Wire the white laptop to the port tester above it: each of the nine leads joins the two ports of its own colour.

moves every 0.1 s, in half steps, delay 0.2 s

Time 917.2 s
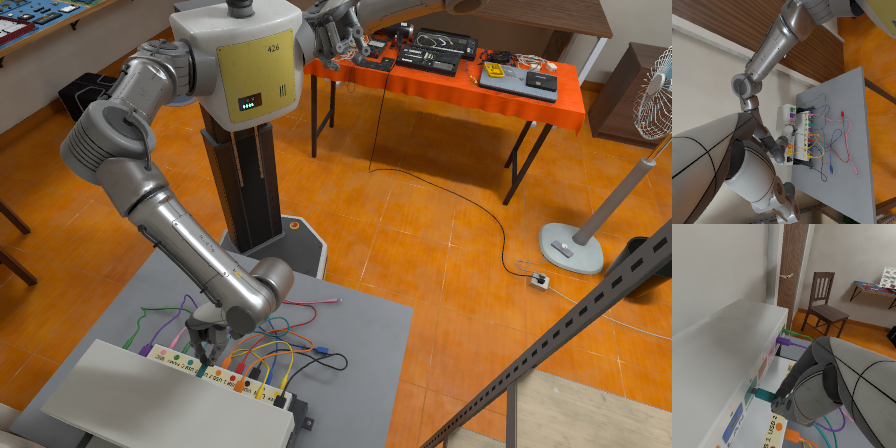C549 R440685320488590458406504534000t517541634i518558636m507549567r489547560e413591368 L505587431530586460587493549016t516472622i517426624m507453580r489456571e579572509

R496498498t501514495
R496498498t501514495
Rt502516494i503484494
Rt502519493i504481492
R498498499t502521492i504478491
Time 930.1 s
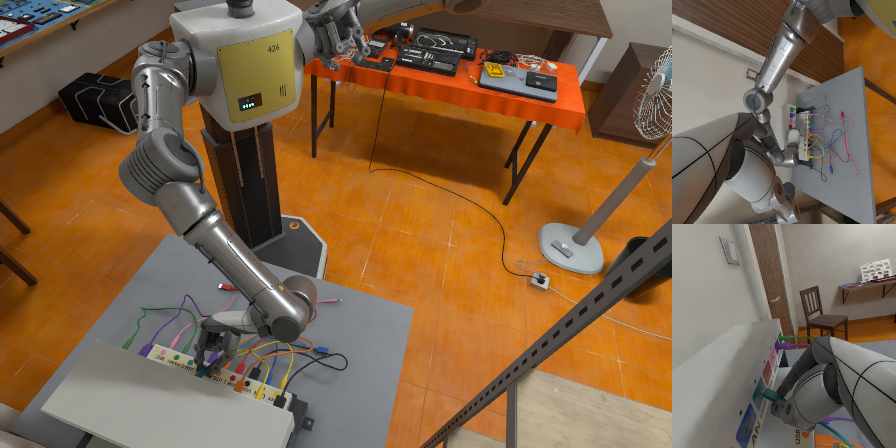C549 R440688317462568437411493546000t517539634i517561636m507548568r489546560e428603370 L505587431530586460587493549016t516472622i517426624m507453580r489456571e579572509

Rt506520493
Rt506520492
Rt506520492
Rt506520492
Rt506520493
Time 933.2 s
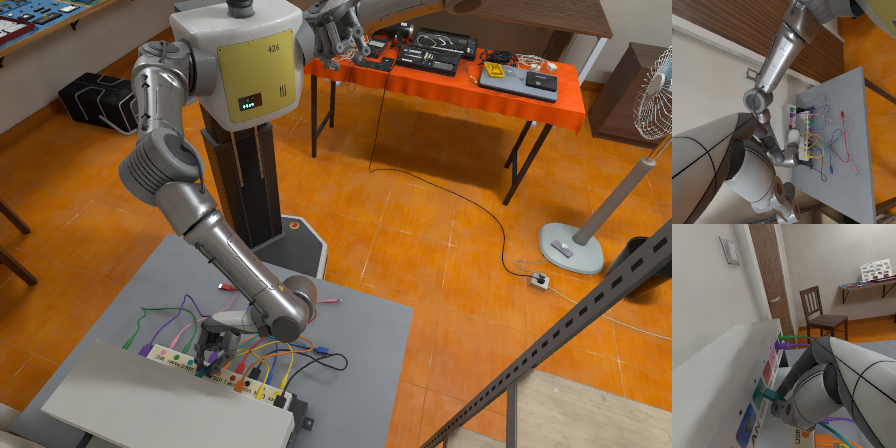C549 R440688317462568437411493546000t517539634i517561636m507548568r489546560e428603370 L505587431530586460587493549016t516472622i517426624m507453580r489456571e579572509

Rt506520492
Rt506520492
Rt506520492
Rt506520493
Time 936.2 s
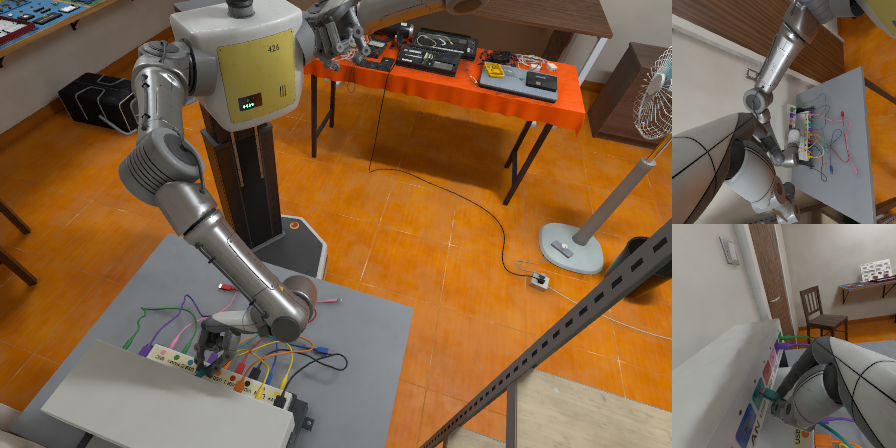C549 R440688317462568437411493546000t517539634i517561636m507548568r489546560e428603370 L505587431530586460587493549016t516472622i517426624m507453580r489456571e579572509

Rt507520493
Rt507520493
Rt507520492
Rt507520492
Rt507520492
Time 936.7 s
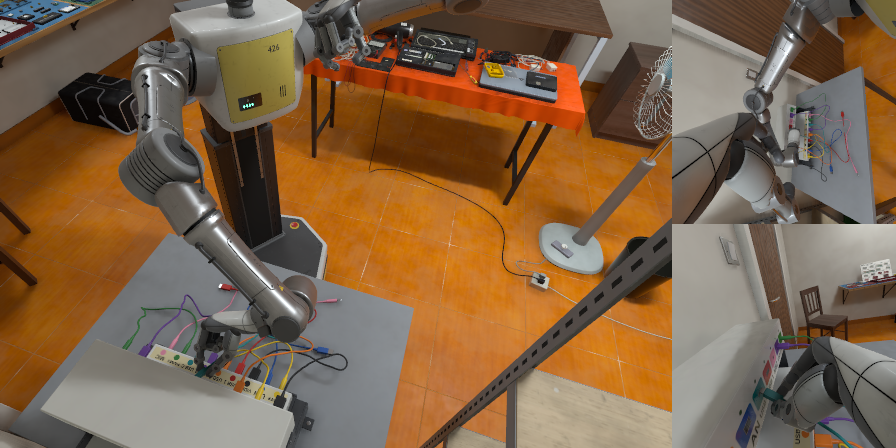C549 R440688317462568437411493546000t517539634i517561636m507548568r489546560e428603370 L505587431530586460587493549016t516472622i517426624m507453580r489456571e579572509

Rt507520493
Rt507520493
Rt507520493
Rt507520493
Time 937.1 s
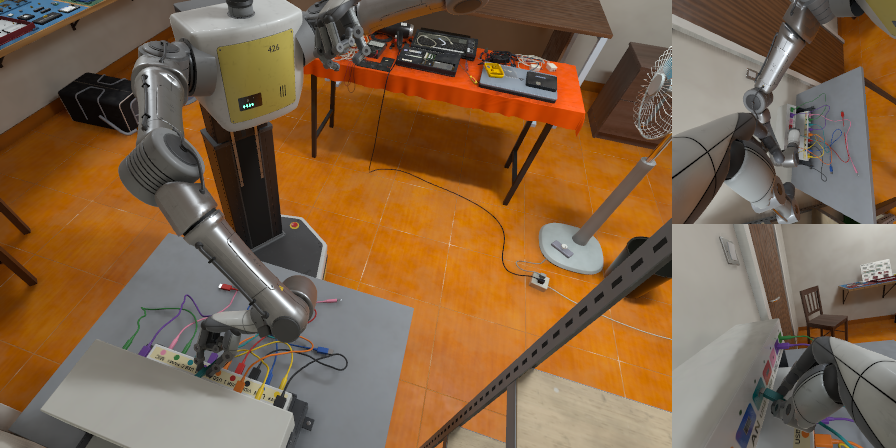C549 R440688317462568437411493546000t517539634i517561636m507548568r489546560e428603370 L505587431530586460587493549016t516472622i517426624m507453580r489456571e579572509

Rt507520492
Rt507520492
Rt507520492
Rt507520493
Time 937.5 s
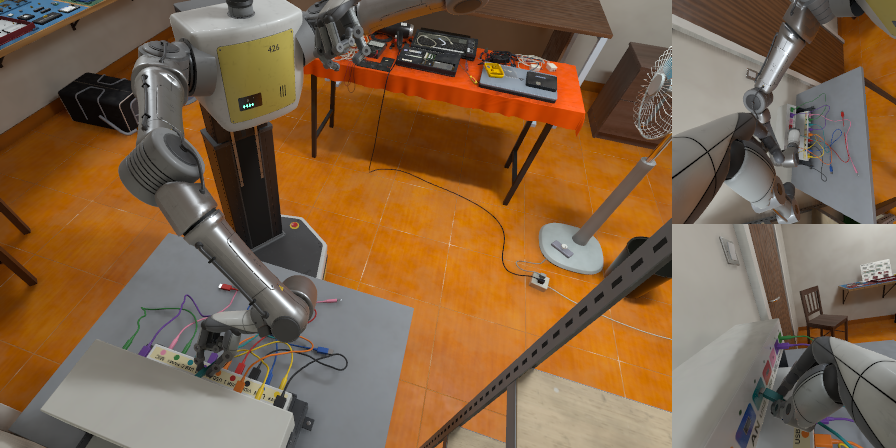C549 R440688317462568437411493546000t517539634i517561636m507548568r489546560e428603370 L505587431530586460587493549016t516472622i517426624m507453580r489456571e579572509

Rt507520493
Rt507520493
Rt507520492
Rt507520492
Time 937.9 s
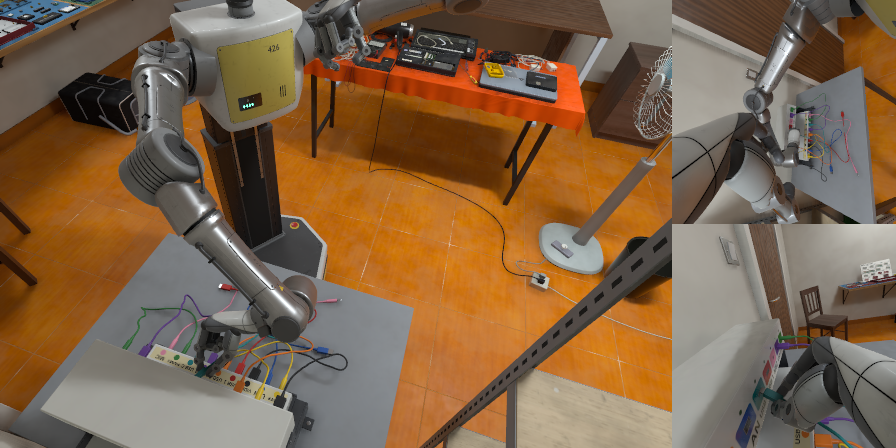C549 R440688317462568437411493546000t517539634i517561636m507548568r489546560e428603370 L505587431530586460587493549016t516472622i517426624m507453580r489456571e579572509

Rt507520492
Rt507520493
Rt507520493
Rt507520493
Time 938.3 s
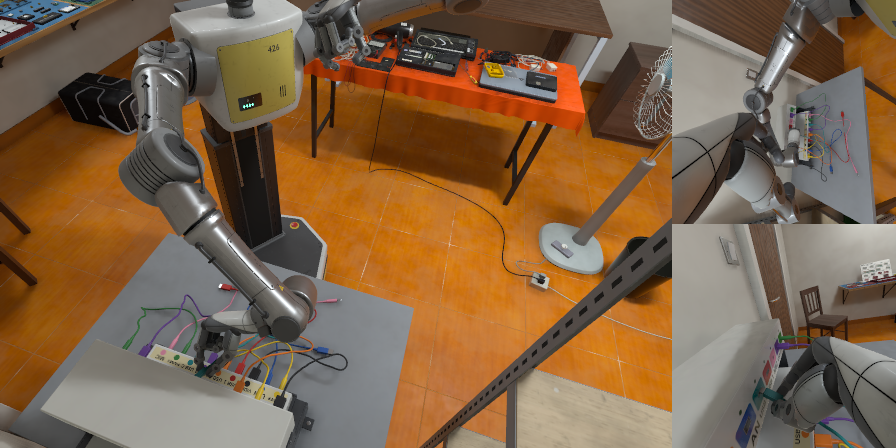C549 R440688317462568437411493546000t517539633i517561636m507548568r489546560e428603370 L505587431530586460587493549016t516472622i517426624m507453580r489456571e579572509

Rt507520493
Rt507520492
Rt507520492
Rt507520492
Rt507520493
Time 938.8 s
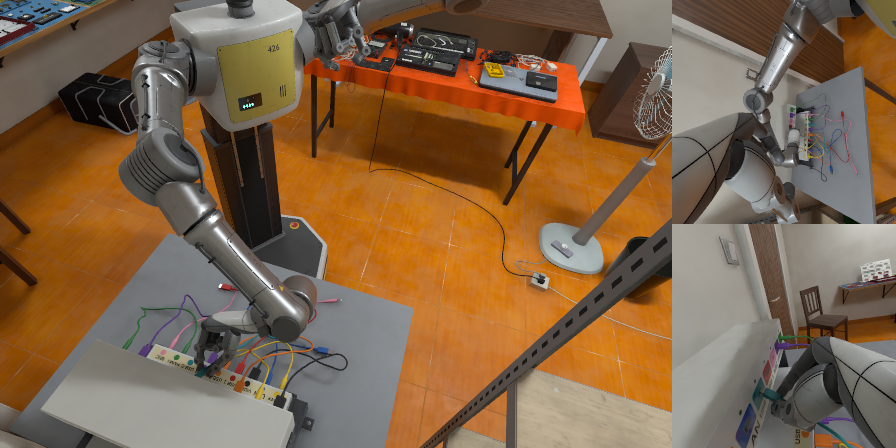C549 R440688317462568437411493546000t517539634i517561636m507548568r489546560e428603370 L505587431530586460587493549016t516472622i517426624m507453580r489456571e579572509

Rt507520493
R499496502503498499500t508524490i505475488
R498494504506496496500t508526489i505473487
R498492508512490492500t508527489
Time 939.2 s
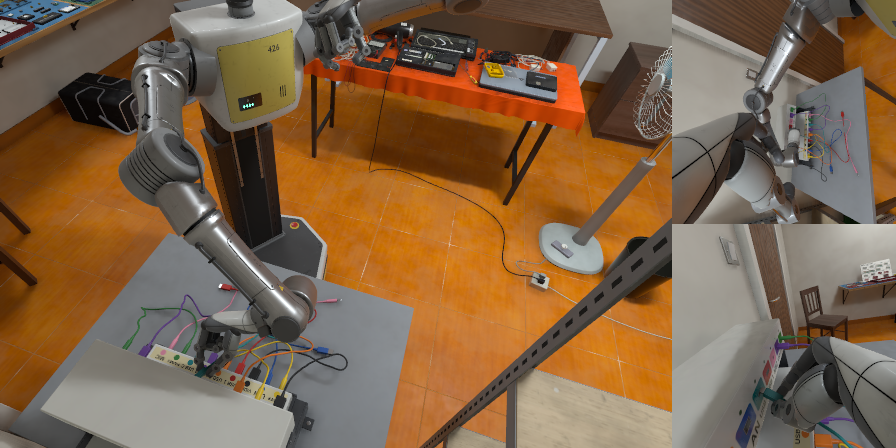C549 R440688317462568437411493546000t517539634i517561636m507548568r489546560e428603370 L505587431530586460587493549016t516472622i517426624m507453580r489456571e579572509

R497488507520484489500t508527489
R495486506526480487500t508527489
R496486505529480485500t508527489
R496486505527480484500t508527489
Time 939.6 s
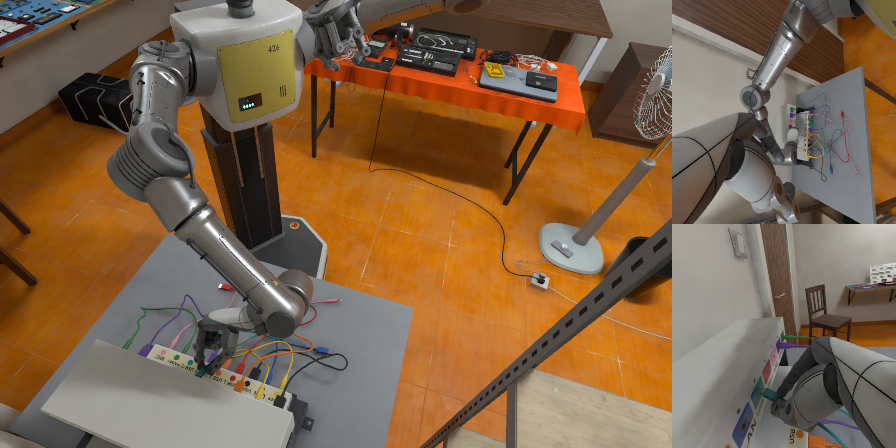C549 R440687318469575441408494539000t517539634i517561635m507548568r489546560e424599369 L505587431530586460587493549016t516472622i517426624m507453580r489456571e579572509

R495486502526482486500t508527489
R495488502521484488500t508527489
Rt508527489
R499496502503496497500t508527489
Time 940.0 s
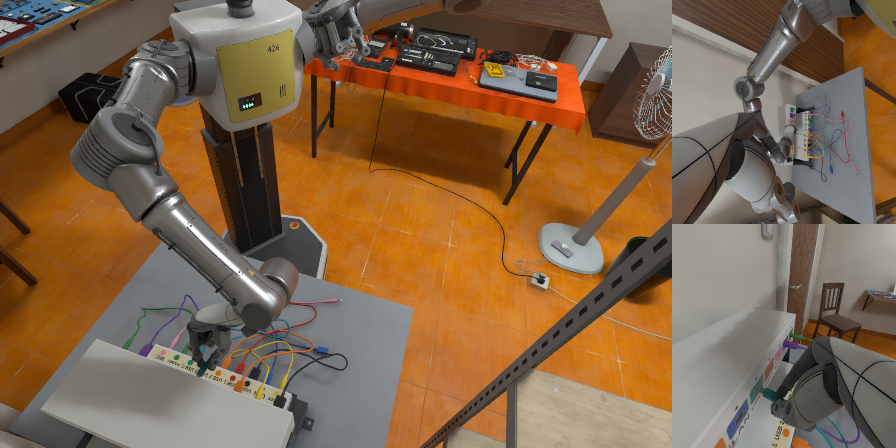C549 R440686319486587454403497525000t517539634i517561635m507548568r489546560e414593368 L505587431530586460587493549016t516472622i517426624m507453580r489456571e579572509

R499498502502500501500t508527489
Rt508527489
Rt508527489
Rt508527489
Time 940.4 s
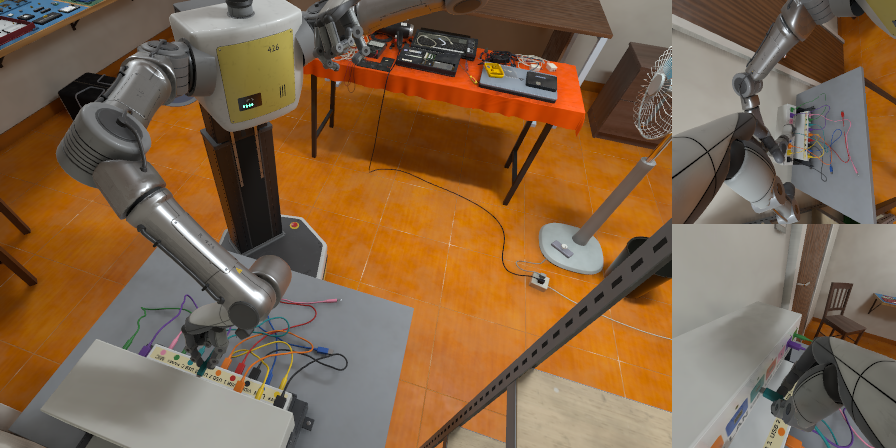C549 R440685319490590458402499521000t517539634i517561635m507548568r489546560e411591368 L505587431530586460587493549016t516472622i517426624m507453580r489456571e579572509

R498496499t508527489
R498496499503500499500t508527489
Rt508527489
R499498502t508527489
